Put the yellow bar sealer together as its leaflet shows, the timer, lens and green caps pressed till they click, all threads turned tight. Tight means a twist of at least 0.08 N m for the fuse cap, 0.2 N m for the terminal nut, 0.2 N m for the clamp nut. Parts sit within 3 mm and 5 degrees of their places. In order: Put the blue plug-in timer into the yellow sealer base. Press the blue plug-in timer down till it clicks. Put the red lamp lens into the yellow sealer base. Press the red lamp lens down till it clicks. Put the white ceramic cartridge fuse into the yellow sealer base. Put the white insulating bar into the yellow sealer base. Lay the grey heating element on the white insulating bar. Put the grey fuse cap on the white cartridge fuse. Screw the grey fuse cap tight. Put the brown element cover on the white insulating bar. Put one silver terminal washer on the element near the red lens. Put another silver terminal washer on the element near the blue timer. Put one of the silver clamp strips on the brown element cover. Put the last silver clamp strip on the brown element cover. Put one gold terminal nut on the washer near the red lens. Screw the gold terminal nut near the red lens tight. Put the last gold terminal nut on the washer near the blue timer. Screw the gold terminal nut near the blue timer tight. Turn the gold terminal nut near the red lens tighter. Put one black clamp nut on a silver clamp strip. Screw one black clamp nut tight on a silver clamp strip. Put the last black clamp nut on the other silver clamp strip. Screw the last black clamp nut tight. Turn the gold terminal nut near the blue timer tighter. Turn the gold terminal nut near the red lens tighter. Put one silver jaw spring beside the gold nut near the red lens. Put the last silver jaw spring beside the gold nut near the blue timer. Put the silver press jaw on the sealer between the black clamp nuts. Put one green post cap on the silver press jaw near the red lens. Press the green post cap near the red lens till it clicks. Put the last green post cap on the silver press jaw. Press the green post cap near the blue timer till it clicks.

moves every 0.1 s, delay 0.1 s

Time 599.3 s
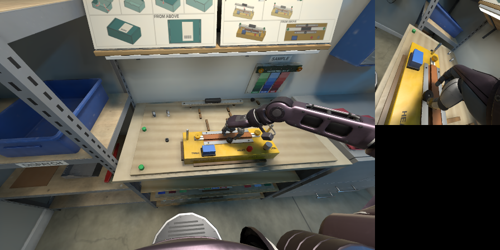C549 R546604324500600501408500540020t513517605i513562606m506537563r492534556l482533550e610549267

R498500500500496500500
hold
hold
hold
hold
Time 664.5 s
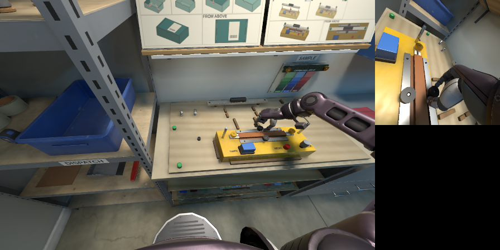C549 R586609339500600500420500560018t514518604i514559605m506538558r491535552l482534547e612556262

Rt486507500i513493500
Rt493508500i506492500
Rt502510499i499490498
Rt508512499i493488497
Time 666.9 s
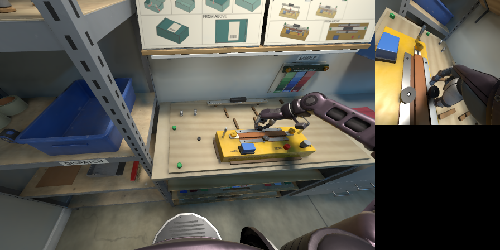C549 R586610339500600500420500560006t500526604i527550605m506538558r491535552l482534547e612556262

Rt510507499i494491497
hold
Rt510507499i494491497
Rt511507498i494491496
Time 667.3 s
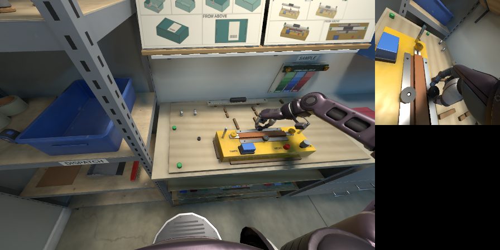C549 R586610339500600500420500560005t502527604i524550605m506538558r491535552l482534547e612556262

Rt511508497i493491496
Rt512509497i494491496
Rt511510497i494490496
Rt510512496
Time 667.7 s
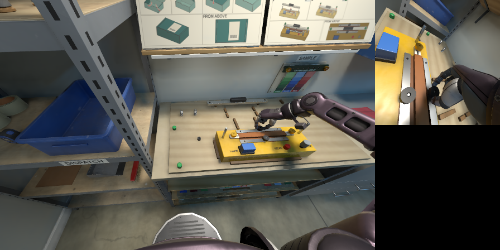C549 R586610339500600500420500559010t508523604i518554606m506538558r491535552l482534547e612556262

hold
Rt504499500i498501500
Rt502496500i498504500
Rt501495500
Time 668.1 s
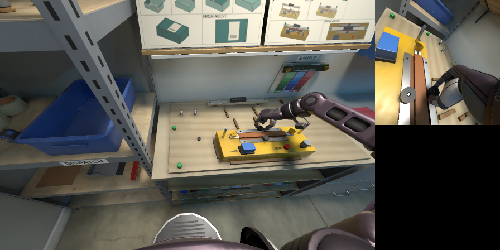C549 R586610339500600500420500560013t514522604i513556606m506538558r491535552l482534547e612556262

Rt496497500i504503500
Rt489500500i510499500
Rt485505500i514495500
Rt487507500i512494500
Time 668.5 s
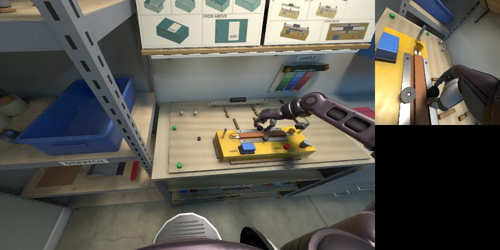C549 R586610339500600500420500560017t508518604i519558606m506538558r491535552l482534547e612556262

Rt495509500i505492499
Rt503511499i497490498
Rt509512499i493487497
Rt511508499i494490497
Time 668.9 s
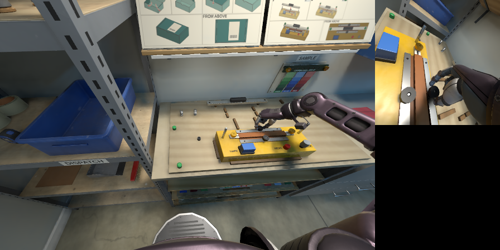C549 R586610339500600500420500560004t500527604i526550605m506538558r491535552l482534547e612556262

hold
Ri494492496
Rt510507498i493492496
Rt511508497i493492496
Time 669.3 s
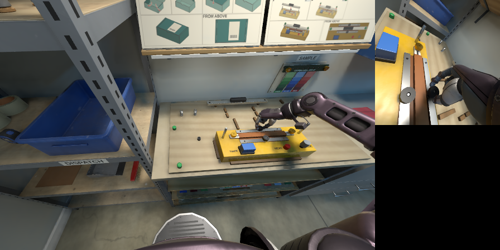C549 R586610339500600500420500560005t503526605i524550605m506538558r491535552l482534547e612556262

Rt512509497i494491496
Ri494490496
Rt511511496i495489496
hold
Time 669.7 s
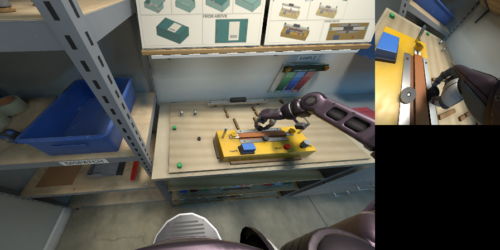C549 R586610339500600500420500559011t509523605i517554605m506538558r491535552l482534547e612556262

Rt505500500i497500500
Rt503497500i498503500
Rt502495500i499505500
Rt498496500i502503500
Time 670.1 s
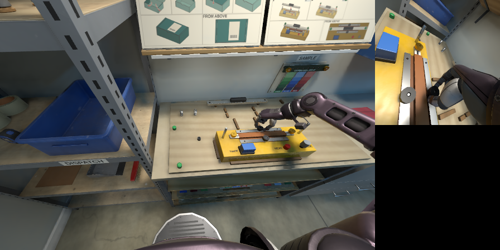C549 R586610339500600500420500560014t515521604i512557605m506538558r491535552l482534547e612556262

Rt492499500i508501500
Rt486503500i513496500
Rt485507500i513494500
Rt491508500i508493500
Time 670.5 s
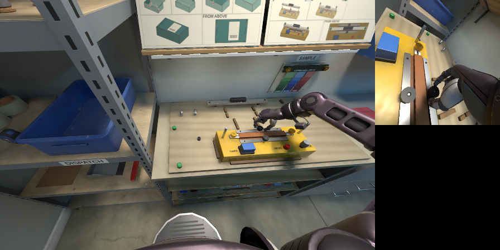C549 R586610339500600500420500560016t505519605i522557606m506538558r491535552l482534547e612556262

Rt500510499i500491498
Rt507512499i494488497
Rt509512498i493488496
Rt510507499i494491497
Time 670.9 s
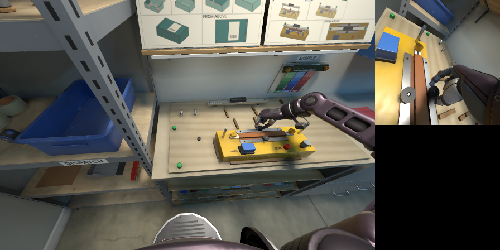C549 R586610339500600500420500560004t501528604i526550605m506538558r491535552l482534547e612556262

hold
Rt510507499i494492497
Rt511507498i494492497
Rt512508497i493492496
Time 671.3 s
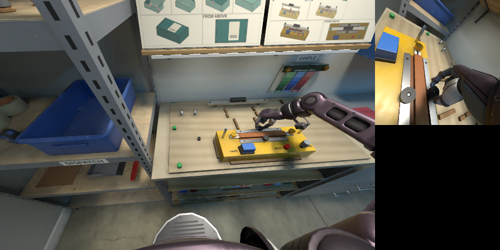C549 R586610339500600500420500560006t503526604i523551605m506538558r491535552l482534547e612556262

Rt512509497i494491496
Rt511511496i494490496
Rt510512496
hold
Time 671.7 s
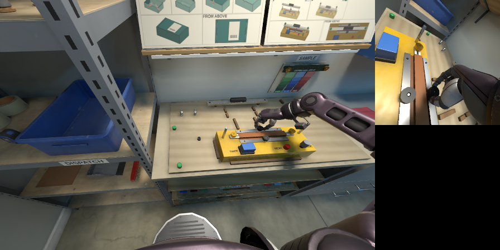C549 R586610339500600500420500559011t510523604i516554605m506538558r491535552l482534547e612556262

Rt504498500i498502500
Rt502495500i498504500
Rt499495500i499504500
Rt494497500i505502500
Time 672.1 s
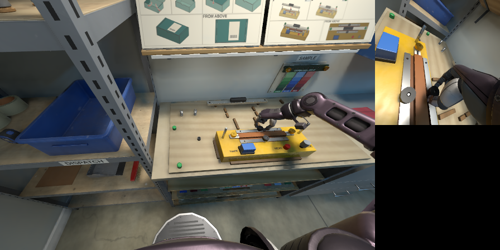C549 R586610339500600500420500560015t515520604i512557605m506538558r491535552l482534547e612556262

Rt487501500i511499500
Rt485506500i515495500
Rt489508500i511493500
Rt497509500i504491499
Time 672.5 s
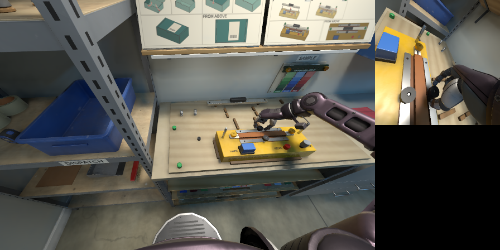C549 R586610339500600500420500560014t502521604i525556606m506538558r491535552l482534547e612556262

Rt505511499i496489498
Rt509512498i493488496
Rt510507499i493491497
hold
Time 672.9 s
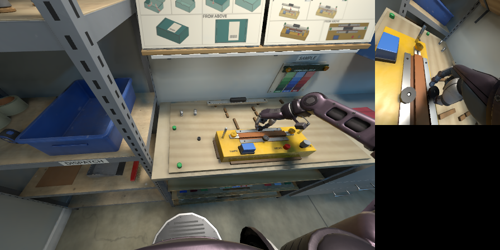C549 R586610339500600500420500560004t501528604i526549605m506538558r491535552l482534547e612556262

Rt510507499i494492497
Rt510508498i494492496
Rt511508497i493492496
Rt511509497
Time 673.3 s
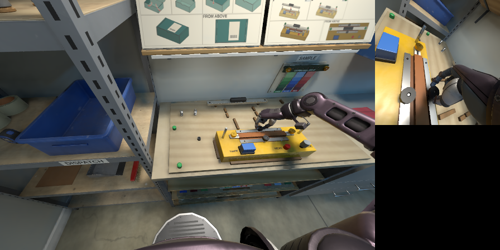C549 R586610339500600500420500559007t504525604i522552605m506538558r491535552l482534547e612556262

Rt511510497i494490497
Rt510511497
hold
Rt504499500i497500500
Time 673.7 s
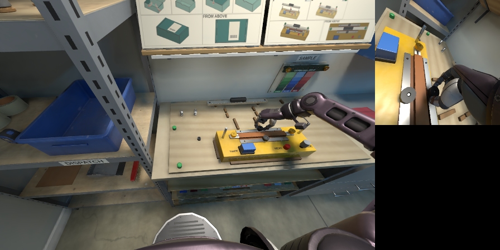C549 R586610339500600500420500559011t512523605i515555606m506538558r491535552l482534547e612556262

Rt503496500i498503500
Rt501495499i498504499
Rt497496499i503503499
R499500500t490500500i509500500
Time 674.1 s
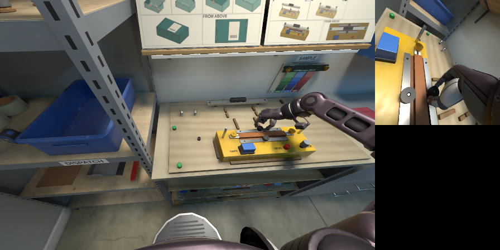C549 R586610339500600500420500560017t515519604i512558605m506538558r491535552l482534547e612556262

Rt486504500i514496500
Rt486507500i513494500
Rt493508500i506492499
Rt502510500i499490499
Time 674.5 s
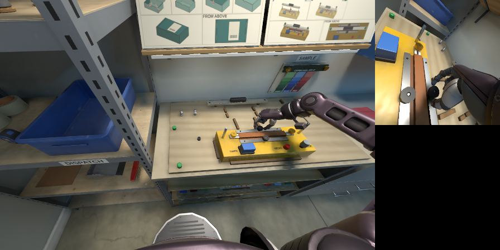C549 R586610339500600500420500560012t500522604i527554605m506538558r491535552l482534547e612556263

Rt508512499i493488497
Rt511508499
hold
Ri495492497
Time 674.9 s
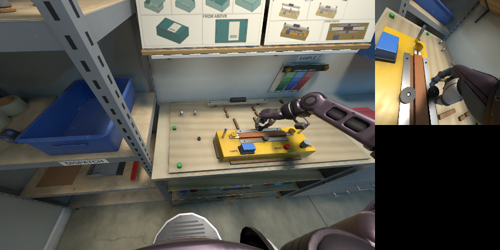C549 R586610339500600500420500560004t502527604i525550605m506538558r491535552l482534547e612556263

Rt510507498i494492496
Rt510508498i493492496
Rt511509497i493491496
Rt511510497i494490496
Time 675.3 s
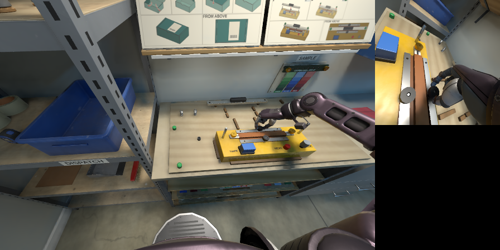C549 R586610339500600500420500559008t505524604i521552605m506538558r491535552l482534547e612556263

Rt511511496i495490496
Ri497489497
Rt505500500i497500500
R499499499t503498500i498503500
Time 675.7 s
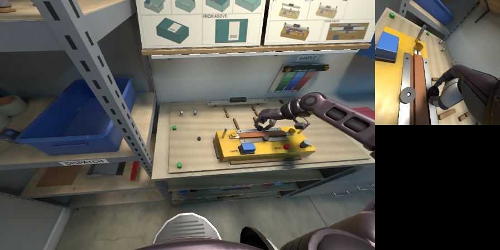C549 R586610339500600500420500559012t513522604i513554605m506538558r491535552l482534547e612556263

Rt502496500i499504500
Rt499496500i501503500
Rt493498500i507502500
Rt487502500i512498500
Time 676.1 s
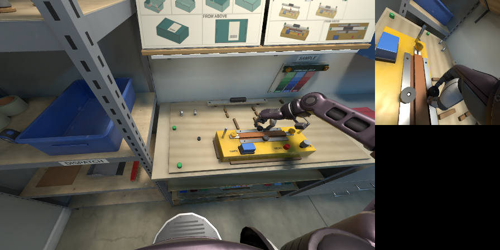C549 R586610339500600500420500560018t514518604i513558606m506538558r491535552l482534547e612556263

Rt485506500i514494500
Rt490508500i509493500
Rt498510500i502491499
Rt506512499i495489497
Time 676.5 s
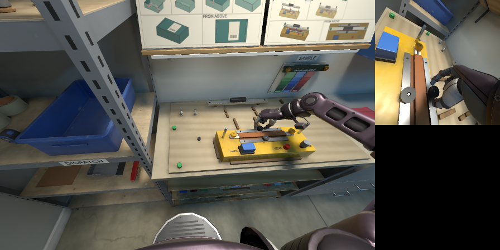C549 R586610339500600500420500560010t499524605i527553606m506538558r491535552l482534547e612556263

Rt509512498i493488496
Rt510507499i494491497
hold
Rt510507499i494491497
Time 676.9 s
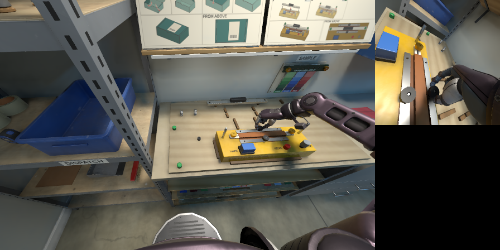C549 R586610339500600500420500560005t502527604i525550605m506538558r491535552l482534547e612556262

Rt511507498i494492496
Rt511508497i493491496
Rt512509497i494491496
Rt511510496i494490496
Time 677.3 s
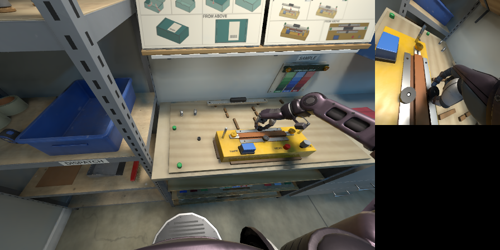C549 R586610339500600500420500559010t506524604i519553605m506538558r491535552l482534547e612556262

Rt510512496
Rt509513496
Rt504499500i497501500
Rt503496500i498504500
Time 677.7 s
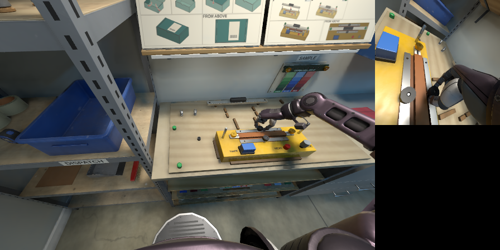C549 R586610339500600500420500559012t514522604i514555605m506538558r491535552l482534547e612556262

Rt501495500i499504500
Rt496497500i504503500
Rt489500500i510500500
Rt485505500i514496500
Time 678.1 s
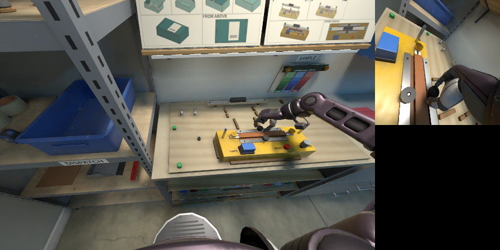C549 R586610339500600500420500560018t511518604i517559605m506538558r491535552l482534547e612556263

Rt486507500i512494500
Rt495509499i505492499
Rt503511499i497489498
Rt509513499i493487497
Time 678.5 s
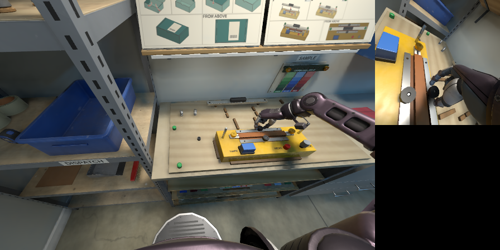C549 R586610339500600500420500560005t500527604i527550605m506538558r491535552l482534547e612556263

Rt510508500
Rt510507499i495491497
Ri494492497
Rt510507498i493492496
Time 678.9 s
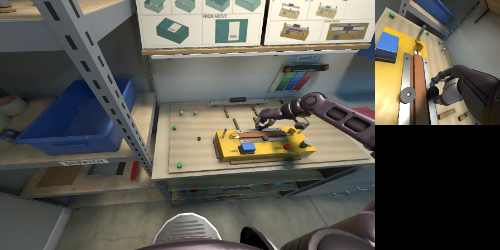C549 R586610339500600500420500560005t502527604i525550605m506538558r491535552l482534547e612556262

Rt511508498i493492496
Rt512509497i494491496
Rt512510497i495490496
Rt511511496i495489496
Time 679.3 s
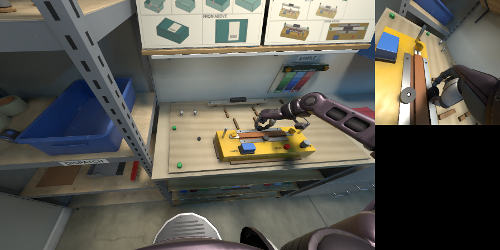C549 R586610339500600500420500559010t508523604i518554606m506538558r491535552l482534547e612556263

hold
Rt505500500i496500500
Rt503497500i498503500
Rt502496500i499505500
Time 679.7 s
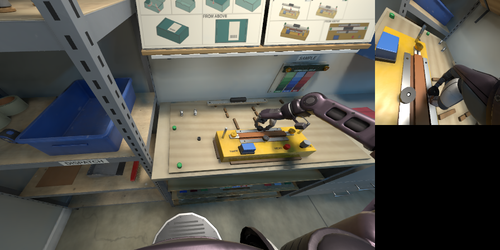C549 R586610339500600500420500559014t514521605i512556606m506538558r491535552l482534547e612556263

Rt498496500i502503500
Rt492499500i508501500
Rt486503500i513497500
Rt485507500i513494500
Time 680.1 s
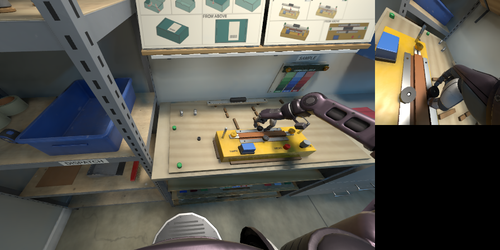C549 R586610339500600500420500560017t507519605i520558606m506538558r491535552l482534547e612556262

Rt491508499i508493499
Rt500510499i500491498
Rt508512499i495488497
Rt509512499i493488497
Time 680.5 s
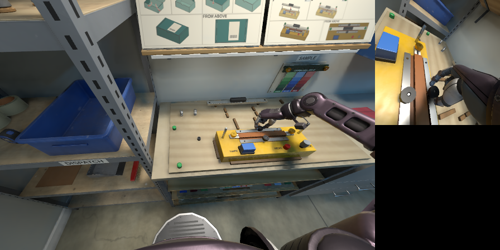C549 R586610339500600500420500560004t500527604i526550605m506538558r491535552l482534547e612556263

Rt510507500i494491498
Rt510507499i494492497
Rt510507498i494492496
Rt511507497i494492496
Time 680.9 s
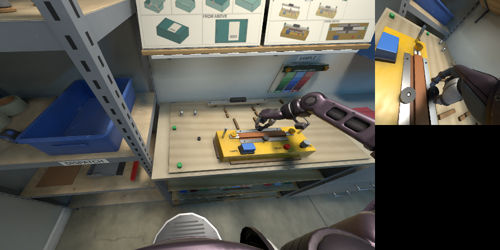C549 R586610339500600500420500560006t503526605i523551605m506538558r491535552l482534547e612556263

Rt512508497i494491496
Rt512509497i494491496
Rt511511497i494490496
Rt510512497
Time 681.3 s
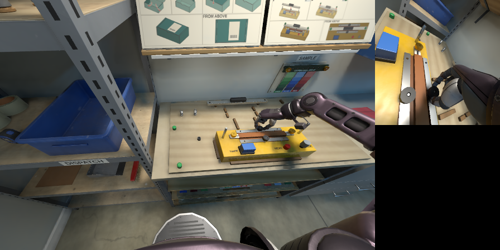C549 R586610339500600500420500559011t509523604i516554605m506538558r491535552l482534547e612556263

Ri498488497
Rt503498499i498502500
Rt502496499i499504500
Rt500495500i500504500
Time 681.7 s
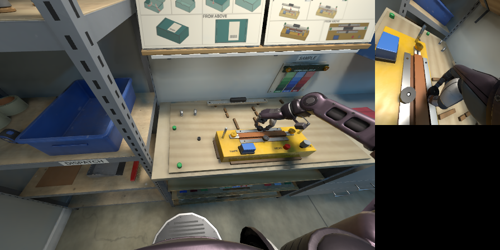C549 R586610339500600500420500560014t515521604i512556605m506538558r491535552l482534547e612556263

Rt494497500i505502500
Rt488501500i512499500
Rt485506500i515495500
Rt489508500i511493500
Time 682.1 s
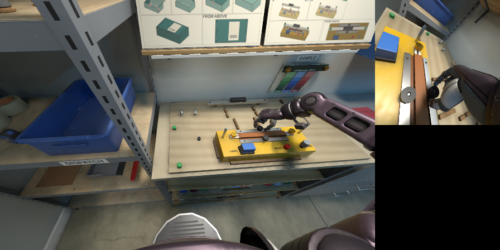C549 R586610339500600500420500560016t504520604i523557606m506538558r491535552l482534547e612556263

Rt496509500i503491499
Rt505511500i496489498
Rt509512499i493488497
Rt510508499
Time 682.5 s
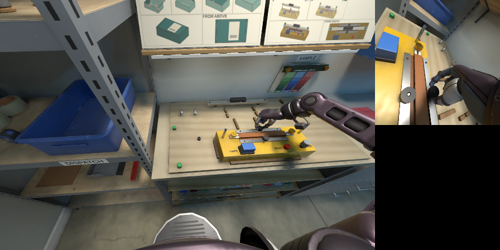C549 R586610339500600500420500560004t501527605i526549605m506538558r491535552l482534547e612556263

Rt510507499i494491497
Rt510507498i494492496
Rt510507498i493492496
R499500499t511508497i493492496
Rt512509497i493491496
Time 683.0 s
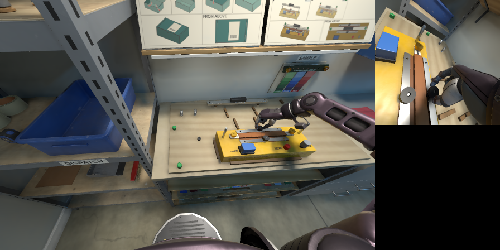C549 R586610339500600500420500560007t504525604i522551605m506538558r491535552l482534547e612556263

Ri494490496
Rt510511496i495489496
Rt509512496
Rt504500500i497501500
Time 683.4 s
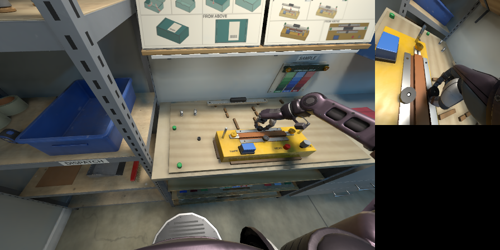C549 R586610339500600500420500559012t511522604i514554605m506538558r491535552l482534547e612556263

Rt503497500i499504500
Rt501496500i499505500
Rt497497500i503503500
Rt490499500i509500500
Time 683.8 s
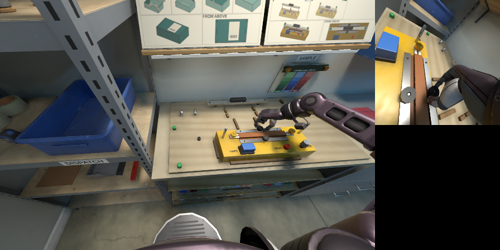C549 R586610339500600500420500560017t515519604i512558605m506538558r491535552l482534547e612556263

Rt485504500i514496500
Rt486507500i513493500
Rt493508500i506492500
Rt502510499i498490498
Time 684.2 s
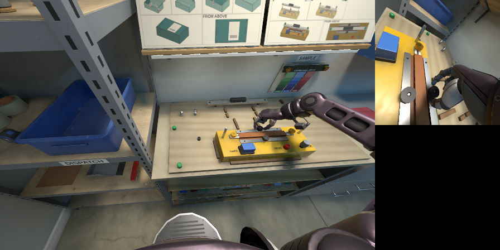C549 R586610339500600500420500560012t499522604i527554606m506538558r491535552l482534547e612556263

Rt508512499i493488497
Rt511508499
hold
Rt510507499i495491497
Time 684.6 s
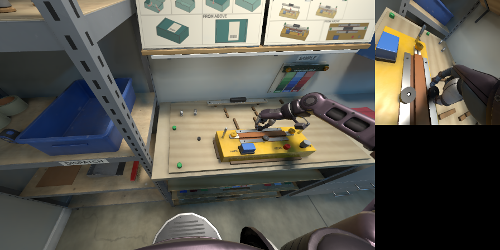C549 R586610339500600500420500560005t502527604i525550606m506538558r491535552l482534547e612556262

Rt510507498i494491496
Rt511508498i493491496
Rt511509497i493491496
Rt512510497i494491496
